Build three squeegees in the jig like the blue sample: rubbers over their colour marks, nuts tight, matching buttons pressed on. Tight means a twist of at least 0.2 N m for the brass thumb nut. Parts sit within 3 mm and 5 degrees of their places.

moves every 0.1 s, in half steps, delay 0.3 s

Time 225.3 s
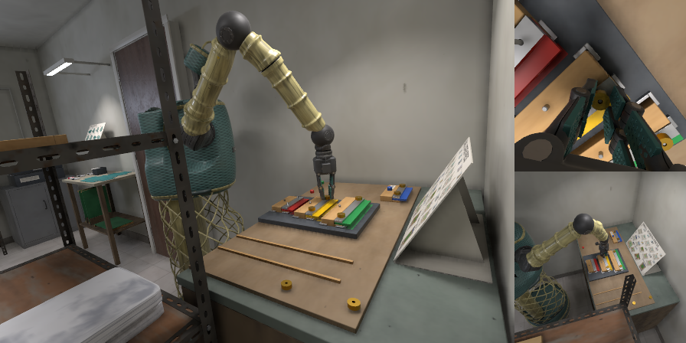C511 R561578501499600501596501471021e493422488

R500498498498610502500e534478572
R498498500498610502500
R498498498500608502500
R498498498500608502500
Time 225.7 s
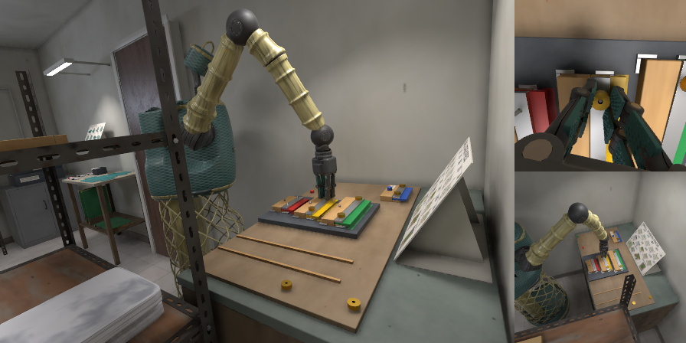C511 R561578501500600501543501410021e500416503

R498500498498610502500
R498500498498610502500
R498498498498608502500
R498498498498608502500
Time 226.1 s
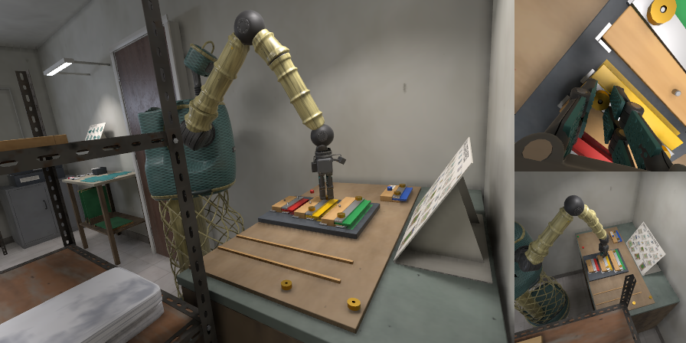C511 R561578501500600502462501407021e507413517

R498498498498610502500
R498498498498610502500
R498500498498608502500
R498500498498608502500
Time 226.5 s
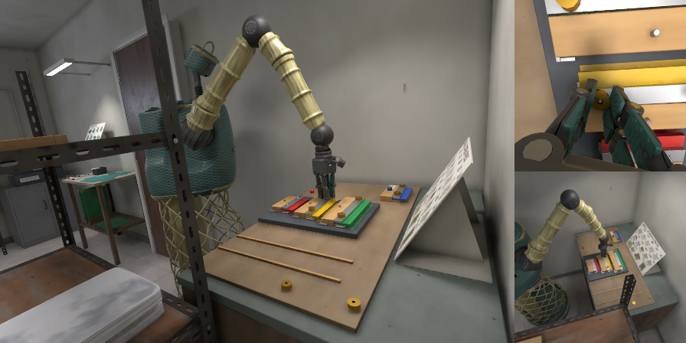C511 R561578501500600501406500466021e513413531

R498498498498610502500
R496498498498610502500
R496500498498610500500
R498500496498610500500
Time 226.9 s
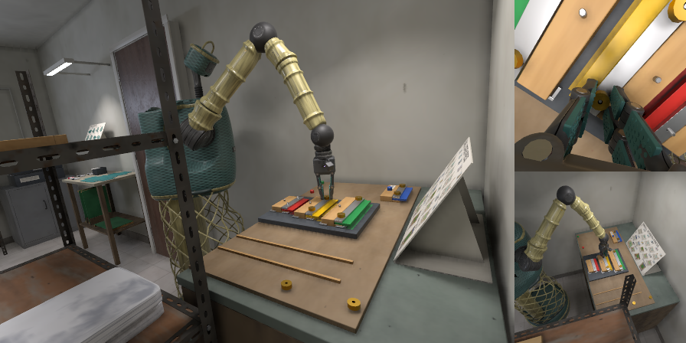C511 R561578501500600501417499555021e520416547

R498500496498608502500
R496500498498608502500
R496500498498610502500
R496500498500610502500
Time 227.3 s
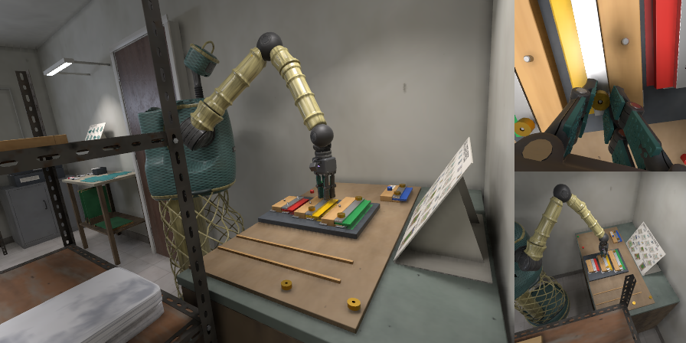C511 R561578501500600501475499597021e527423564

R498500498498602502500
R498500498498562502500
R496498498498522502500
R496498496
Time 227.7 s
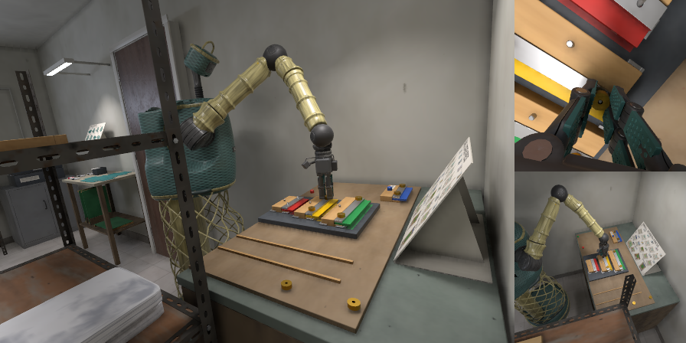C511 R561578501500600501553499585021e532432578

hold
R500500500500500500500
hold
hold
hold
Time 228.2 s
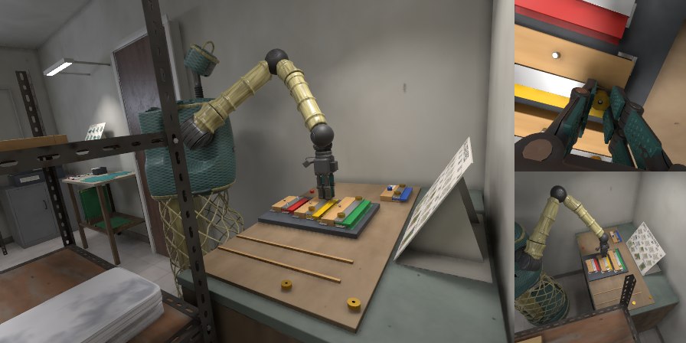C511 R561578501500600501561500579021e533434580

R498498498500452500511
R496498496500406500500
R496498496500390500500
R498500500500390500500
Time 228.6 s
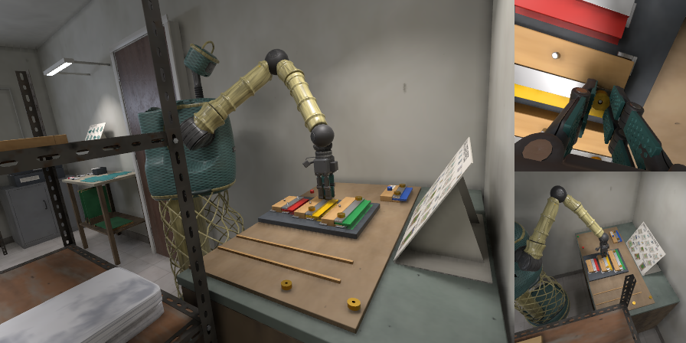C511 R561578501500600500557500582021e532432578

R500500502500392500500
R500498502500392500500
R500498500502392500500
R500500500502392500500
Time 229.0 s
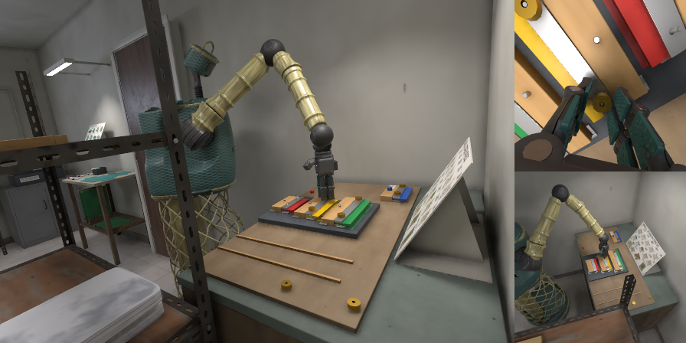C511 R561578501500600500479500598032e526423563

R500500500500392500500
R500498502500392500500
R500498502500392500500
R500500500500392500500
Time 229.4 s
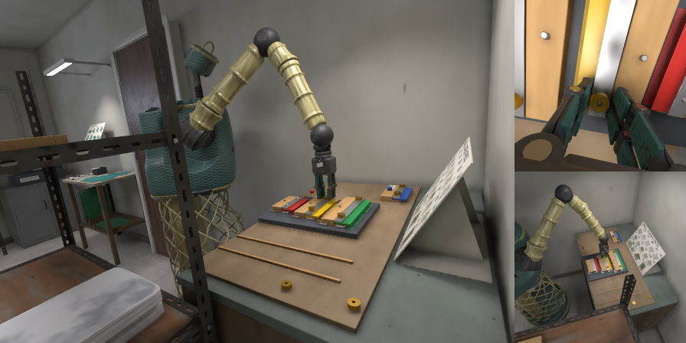C511 R561578501500600501413499550032e520416546

R500500500500392498500
R500498502500392500500
R500498502500392500500
R500500502500392500500
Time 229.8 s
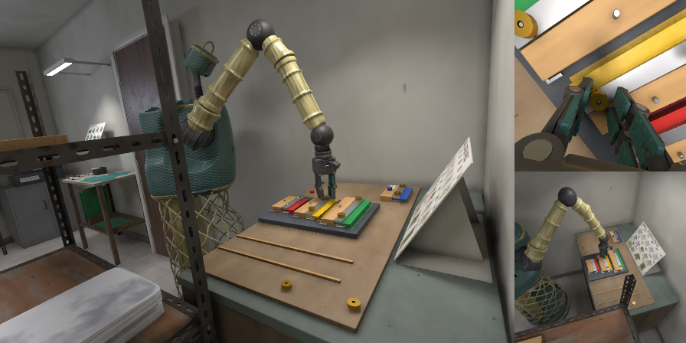C511 R561578501500600500405500469032e513413531

R500500500500392500500
R500500500500392500500
R500500500500392500500
R498500500500392500500
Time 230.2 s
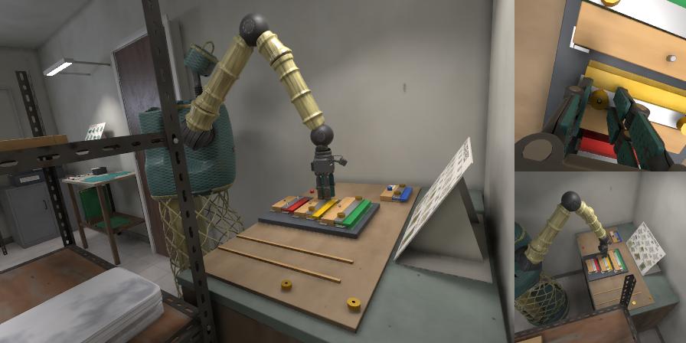C511 R561578501499600500459500409032e507413517

R500500500500392500500
R500500502500392500500
R500498502500394500500
R500498502500394500500
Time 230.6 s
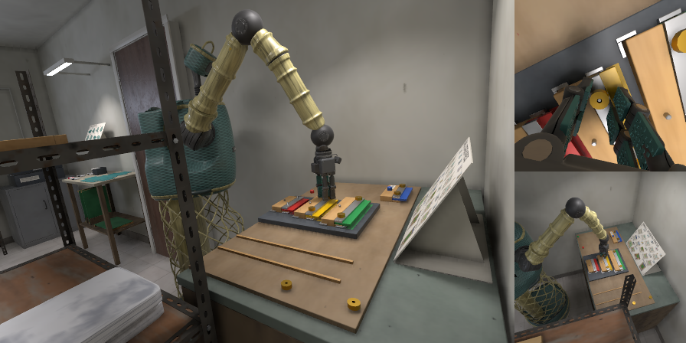C511 R561578501499600500540501408032e500416503

R500500500502392500500
R500500500502398500500
R500500500500438498500
R500500502500480498500
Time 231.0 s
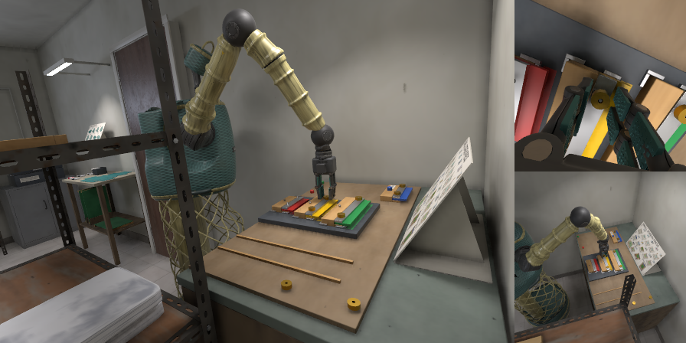C511 R561578501499600500594501467032e492422487

R500498504
hold
R498500500500508500468
R498500500500546500500
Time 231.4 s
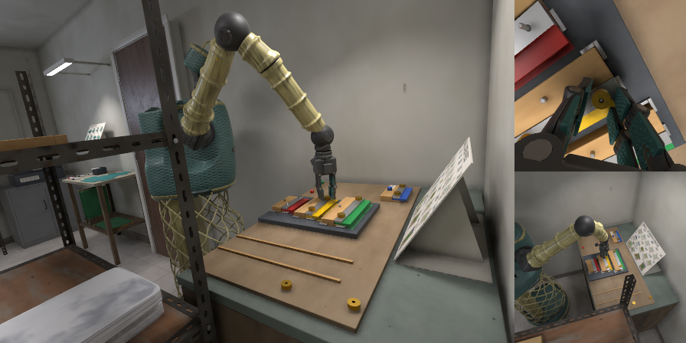C511 R561578501500600501600500505032e490425481

R500498502500586502500
R498498502500602502500
R500498502500606500500
R500498500500606500500
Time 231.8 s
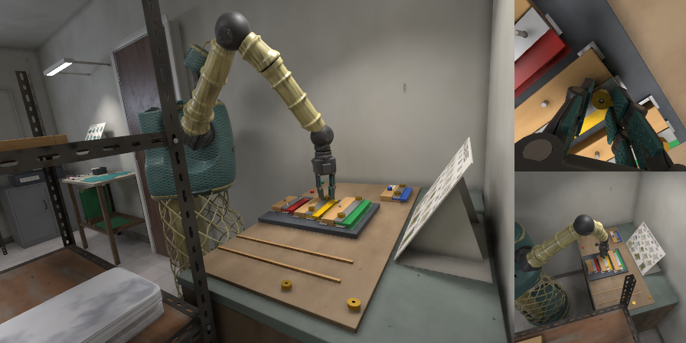C511 R561578501500600501598501481023e493422488

R500498500500604502500
R500498500500604502500
R500498500498606502500
R502498500498606502500
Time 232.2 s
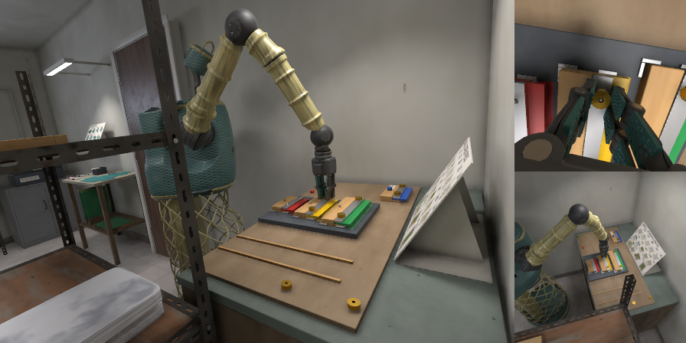C511 R561578501500600501555501416023e500416503

R502498500498604500500e527492562
R502498498498604500500
R500498498498606500500
R500498496498606500500
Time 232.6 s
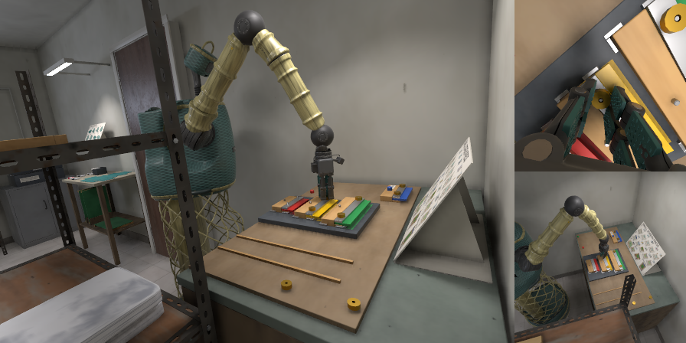C511 R561578501499600502477501403023e507414517

R500498496498606500500
R500498496498604500500
R500500494498600500500
R498500494498580500500
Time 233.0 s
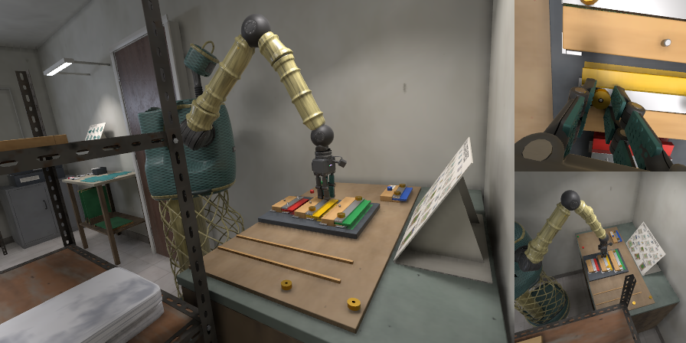C511 R561578502500600501414500449023e513414530

R498500494498554500500
R496500496498532502500
R498498498498520502500
R498498498500516500500
